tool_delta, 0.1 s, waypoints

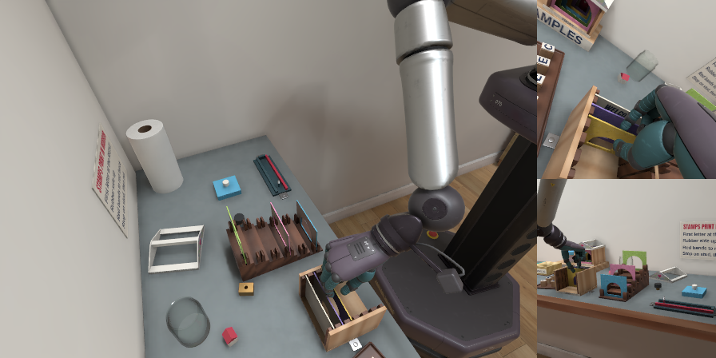R 98 536 250, -16 99 -2, -97 -16 -20, 5, tips 15 33 124, 16 61 125, 6 44 71, -10 41 62, -22 39 58. Base. Camera 628, -5 68 73, 100 7 0

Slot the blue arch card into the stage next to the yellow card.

R500501492502500499500t499500500i500500500m500499500r500500500l500500501
